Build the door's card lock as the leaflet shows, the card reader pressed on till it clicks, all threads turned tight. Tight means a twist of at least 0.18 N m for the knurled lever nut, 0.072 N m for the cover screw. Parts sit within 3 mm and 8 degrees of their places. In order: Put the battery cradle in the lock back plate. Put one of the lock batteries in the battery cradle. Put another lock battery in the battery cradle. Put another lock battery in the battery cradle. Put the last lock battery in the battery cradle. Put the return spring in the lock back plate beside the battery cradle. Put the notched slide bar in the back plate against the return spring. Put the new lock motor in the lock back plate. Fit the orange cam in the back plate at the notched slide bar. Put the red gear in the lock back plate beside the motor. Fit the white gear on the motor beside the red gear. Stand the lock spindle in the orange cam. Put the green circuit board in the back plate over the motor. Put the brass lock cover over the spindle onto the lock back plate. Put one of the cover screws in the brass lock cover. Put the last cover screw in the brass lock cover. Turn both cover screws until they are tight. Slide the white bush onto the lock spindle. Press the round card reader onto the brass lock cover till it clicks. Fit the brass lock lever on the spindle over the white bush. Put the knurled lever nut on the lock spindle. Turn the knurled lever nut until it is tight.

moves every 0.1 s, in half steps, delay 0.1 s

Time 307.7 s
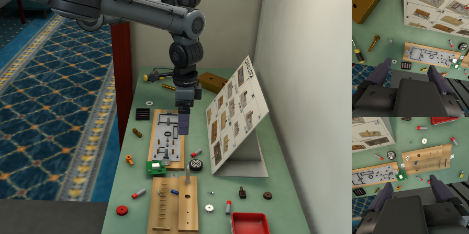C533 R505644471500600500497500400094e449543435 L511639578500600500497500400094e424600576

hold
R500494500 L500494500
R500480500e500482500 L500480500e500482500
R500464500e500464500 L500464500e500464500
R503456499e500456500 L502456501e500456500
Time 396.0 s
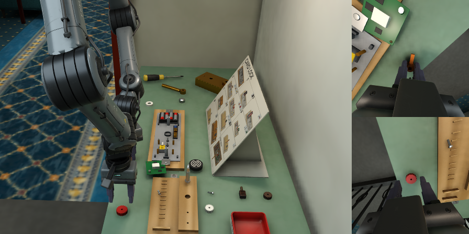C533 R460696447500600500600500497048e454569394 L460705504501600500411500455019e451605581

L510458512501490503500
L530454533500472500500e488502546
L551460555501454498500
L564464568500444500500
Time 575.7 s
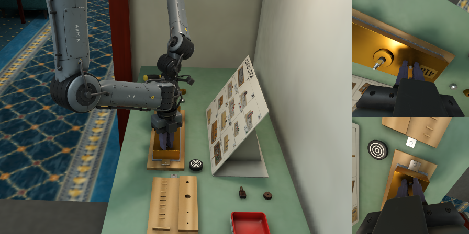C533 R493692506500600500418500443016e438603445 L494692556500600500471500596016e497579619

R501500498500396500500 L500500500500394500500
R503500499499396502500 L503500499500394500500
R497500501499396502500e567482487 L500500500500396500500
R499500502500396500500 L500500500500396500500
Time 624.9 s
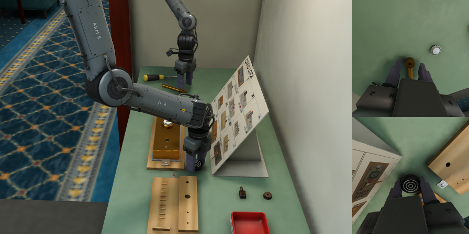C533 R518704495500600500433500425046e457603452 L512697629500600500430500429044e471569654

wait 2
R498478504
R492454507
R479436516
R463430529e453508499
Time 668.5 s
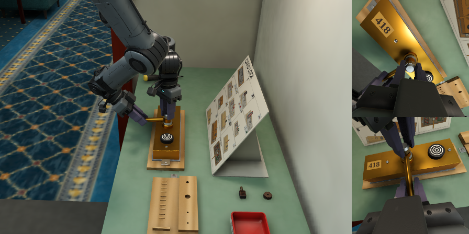C533 R472688540571571497497500400021e479595484 L493682539500600500557500418026e439605605

L501500498500602500500
L501500498498602499500e555494514
L502500496498602499500
L502500496497604501500
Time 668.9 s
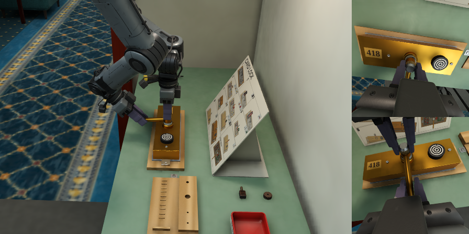C533 R472688540571571497497500400021e479595484 L493682540500600501483501401026e450605607

L502500496499604502500e571482515
L500500496500602500500
L499500497498602499500
L499500497497602501500
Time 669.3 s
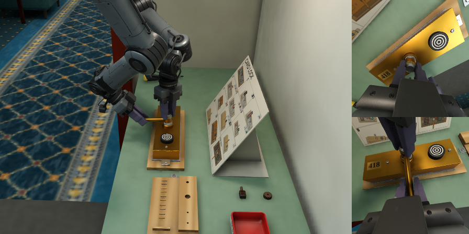C533 R472688540571571497497500400021e479595484 L493682540500600501418501442026e464601610

L499500497499602502500
L499500497500602500500
L499500497499602502500
L499500497499602502500
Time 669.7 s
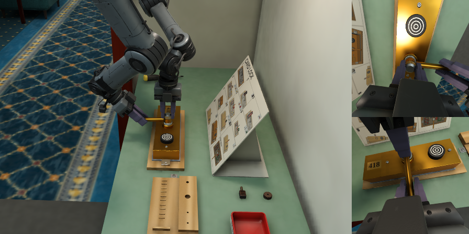C533 R472688540571571497497500400021e479595484 L493682540501600501401500517026e477596612

L499500497499602502500
L499500497500602500500
L498500499500602500500
L498500499499602502500
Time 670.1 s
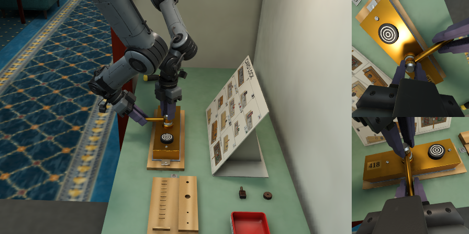C533 R472688540571571497497500400021e479595484 L493682539500600501442500581026e488590611

L498500499499602502500
L498500499500602500500
L498500499500578500500e536474487
L498500499499538502500
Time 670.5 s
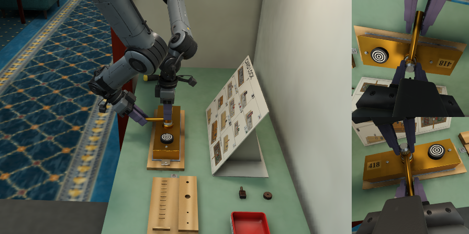C533 R472688540571571497497500400021e479595484 L493682540501600500518499598026e499583608

hold
hold
L498500499500500500510
L498500499500500500507
hold
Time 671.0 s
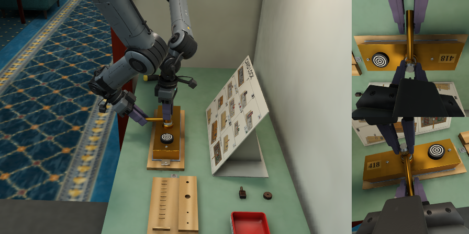C533 R472688540571571497497500400021e479595484 L493682540501600500523500597026e499582608

hold
hold
hold
L503500499500492500500
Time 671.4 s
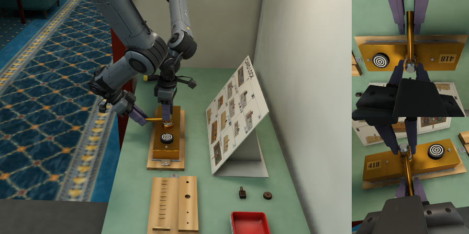C533 R472688540571571497497500400021e479595484 L493682539500600500523500597033e499582608

L503500499500456500500
L500500500500418500500
L499500502500400500500
L499500502500398500500
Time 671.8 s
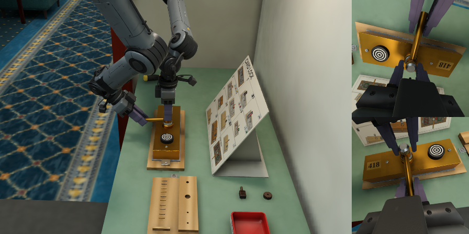C533 R472688540571571497497500400021e479595484 L493682539500600500490500600033e496585609

L500500500500398500500
L500500500500398500500
L500500500500398500500
L500500500500398500500
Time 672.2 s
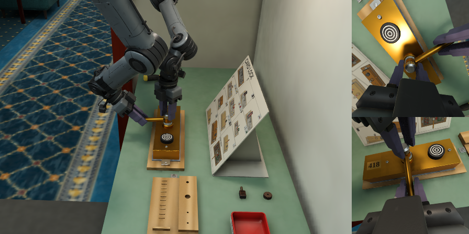C533 R472688540571571497497500400021e479595484 L493682539500600500423500564033e486591612

L500500500500398500500
L500500500500398500500
L500500500501398498500
L500500500501398498500
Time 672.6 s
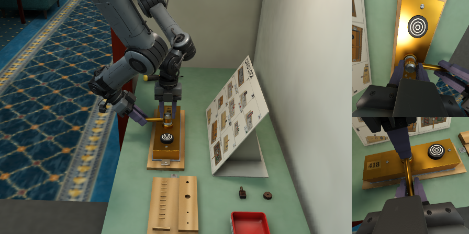C533 R472688540571571497497500400021e479595484 L493682539500600500400500491033e475597612

L501500498500400500500e446520491
L501500498500400500500
L501500498500398500500
L498500499500398500500
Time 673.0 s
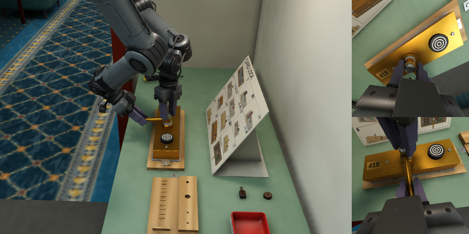C533 R472688540571571497497499400021e479595484 L494682539500600500435500424033e462602610

L499500502501398498500
L500500500501398498500
L500500500500400500500
L500500500498400499500e460502495
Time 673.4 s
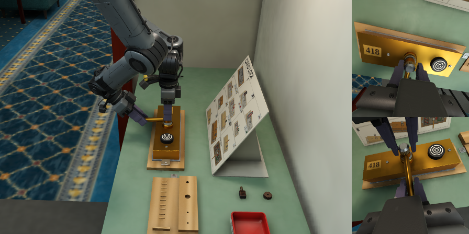C533 R472688540571571497497500400021e479595484 L493682539500600501509501400033e447605606

L500500500501400498500
L502500501501400498500
L499500497500398500500
L500500500501398498500
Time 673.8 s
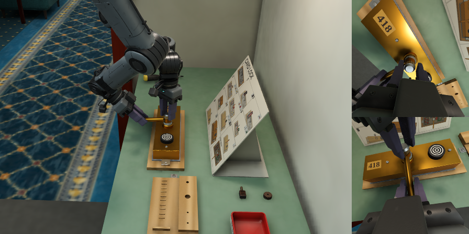C533 R472688540571571497497500400021e479595484 L493682539500600500576501435033e438606604

L502498501501400498500
L502500501501406498500
L500500500501442498500
L500500500
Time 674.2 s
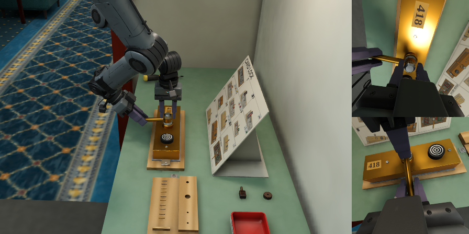C533 R472688540571571497497500400021e479595484 L493682539499600500600500506033e432605602

hold
L500500500498500499485
L500500500
hold
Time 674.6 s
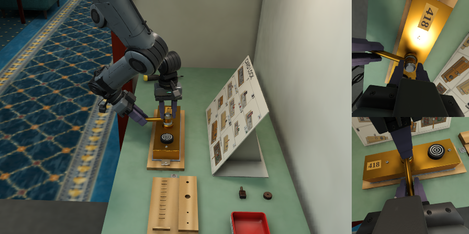C533 R472688540571571497497500400021e479595484 L493682539500600500599500514033e432605602

hold
hold
hold
L501500498500508500500
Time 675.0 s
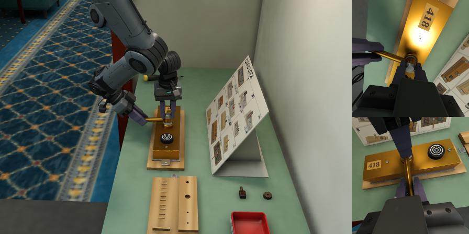C533 R472688540571571497497500400021e479595484 L493682539500600500599500514026e432605602

L501500498500544500490
L501500498500582500500
L501500498500600500500
L500500500500602500500e528500512
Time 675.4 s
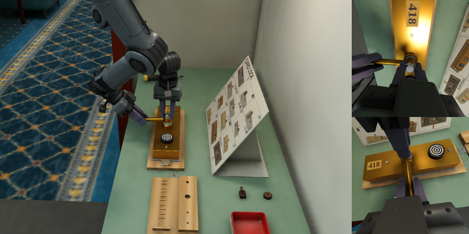C533 R472688540571571497497500400021e479595484 L493682539500600501596500473026e434605603

L501500498500604500500
L501500498499604502500
L501500498499602502500e538500508
L501500498498602499500
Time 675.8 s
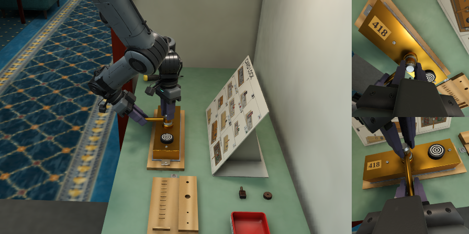C533 R472688540571571497497500400021e479595484 L493682539500600501549501413026e440605605

L501500498498602499500
L501500498500602500500
L502500496500604500500e564490514
L502500496497604501500
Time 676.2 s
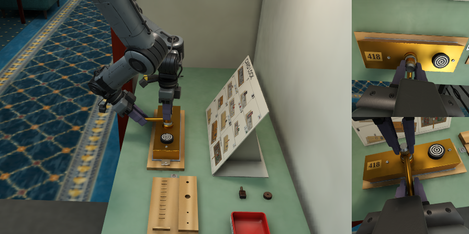C533 R472688540571571497497500400021e479595484 L493682539500600501474501404026e450605607

L501500498497602501500
L499500497497602501500
L499500497500604500500
L499500497500604500500
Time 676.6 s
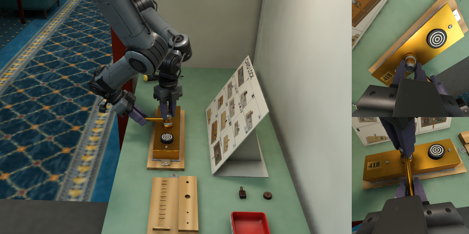C533 R472688540571571497497500400021e479595484 L493682540500600500413500450025e465601611

L499498497499602502500
L499498497499602502500
L499500497499602502500
L499500497499602502500e555470501
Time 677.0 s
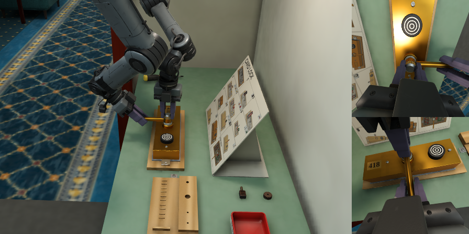C533 R472688540571571497497500400021e479595484 L493682539500600501404500527025e478596612

L498498499500602500500
L498498499500602500500
L498500499499602502500
L499500497499602502500
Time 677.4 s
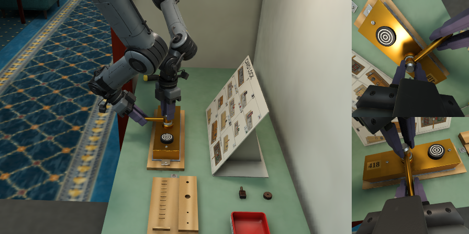C533 R472688540571571497497500400021e479595484 L493682539500600501450500587025e489589611

L499498497500602500500
L499498497500594500500
L500500500499558502500
hold
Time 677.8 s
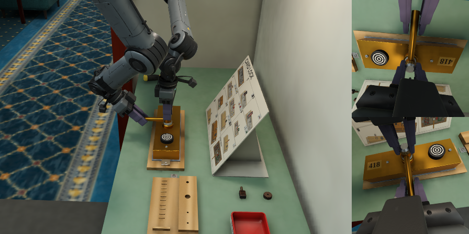C533 R472688540571571497497500400021e479595484 L493682539500600501518499598026e498583608

R499500497500500500500 L500500500498504499500
hold
hold
L501500498500502500510
L501500498500502500507
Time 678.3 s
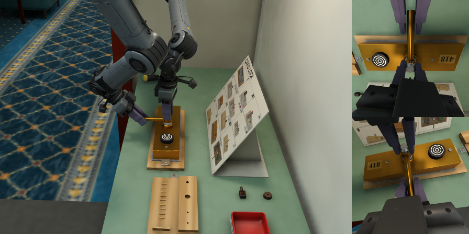C533 R472688540571571498497500400021e479595484 L493682540500600500521500598025e498583609

hold
hold
L500498500500494500500
L500498500500458500500
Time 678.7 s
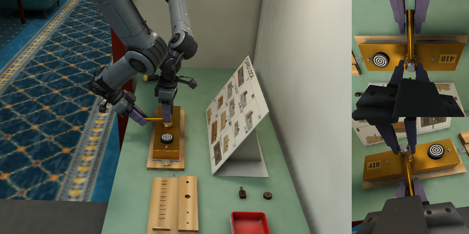C533 R472688540571571497497500400021e479595484 L493682539500600500522500598032e499583608

L498500499500418500500
L499502502500400500500
L499502502500398500500
L500500500500398500500
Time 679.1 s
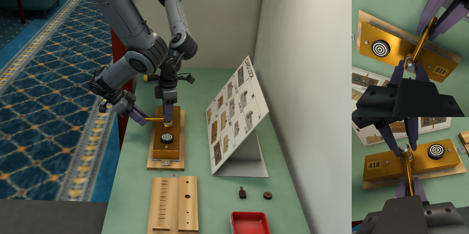C533 R472688540571571497497500400021e479595484 L493682539500600500471500596032e492587611

L500500500500398500500
L500500500500398500500e461524503
L500500500500400500500
L501500498501398498500
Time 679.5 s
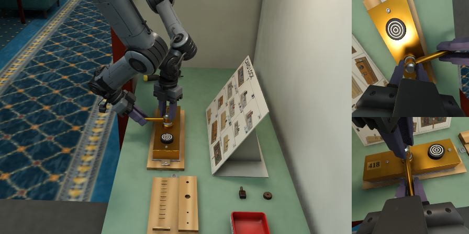C533 R472688540571571497497500400021e479595484 L493682539500600500412500547032e483593612

L500500500500398500500
L500500500500398500500
L500500500500398500500
L499500497500398500500
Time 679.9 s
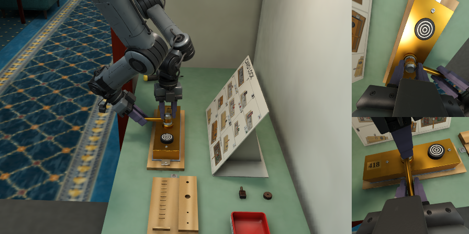C533 R472688540571571497497500400021e479595484 L493682539500600500404500472032e471599612

L500500500500398500500
L502500501500398500500
L500500500500400500500
L500500500501400498500e444510487
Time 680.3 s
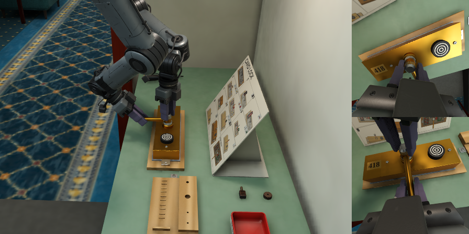C533 R472688540571571497497500400021e479595484 L493682539500600500452500412032e457604609

L500500500501398498500
L500500500500398500500
L498500499500400500500
L500500500501400498500
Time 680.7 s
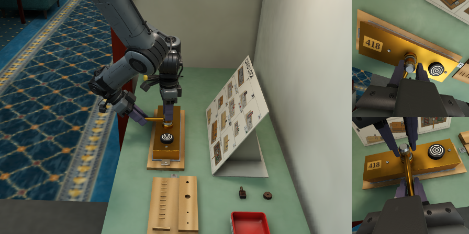C533 R472688540571571497497500400021e479595484 L493682539499600500537500407032e441606605

L502500501501400498500
L500500500501400498500e477498497
L501498498499398497500
L503498499498398499500
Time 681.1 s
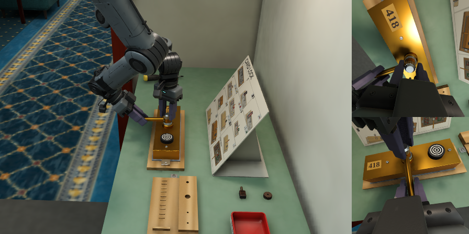C533 R472688540571571497497500400021e479595484 L493682539500600501587501451032e436606604

L500500500500406500500
L498500499501442498500
L500500500
hold
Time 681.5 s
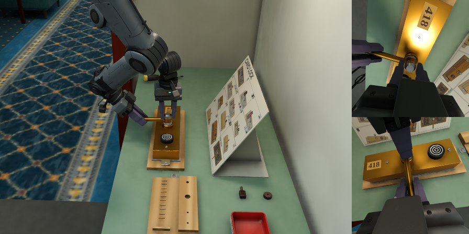C533 R472688540571571497497500400021e479595484 L493682539500600500599500514032e432605602

L502500501500502500486
hold
hold
hold
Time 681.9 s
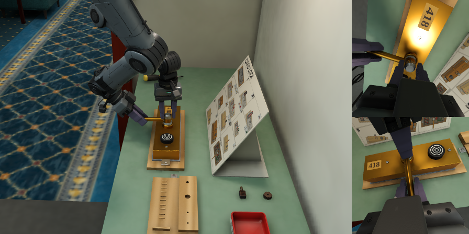C533 R472688540571571497497500400021e479595484 L493682539500600500599500514032e432605602

hold
hold
L500500500500506500500
L500500500500542500500
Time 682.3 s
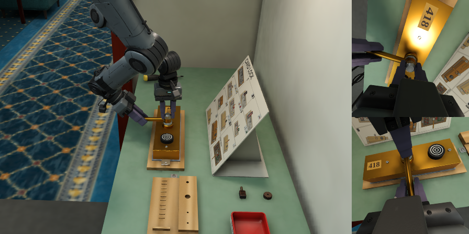C533 R472688540571571497497500400021e479595484 L493682539500600500599500514026e432605602

L500500500500582500490e521500511
L502500501500600500500
L503500499500604500500
L501500498500604500500
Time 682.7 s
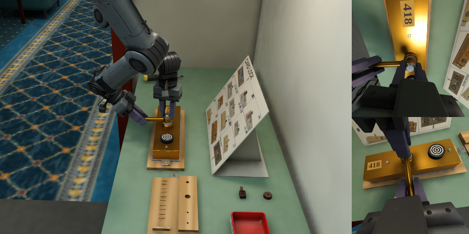C533 R472688540571571497497500400021e479595484 L493682539500600500593500464026e435605604

L501500498500604500500
L501500498500604500500e542500510
L501500498500604500500
L501500498497604501500
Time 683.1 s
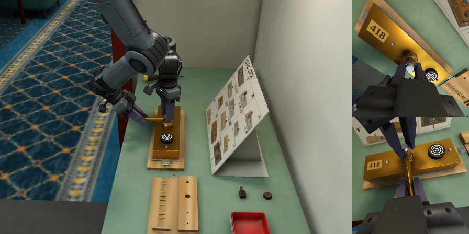C533 R472688540571571498497500400021e479595484 L493682540500600501531501405026e445605606

L502500496497604501500e560492514
L502500496500604500500
L502500496500604500500
L502500496497606501500
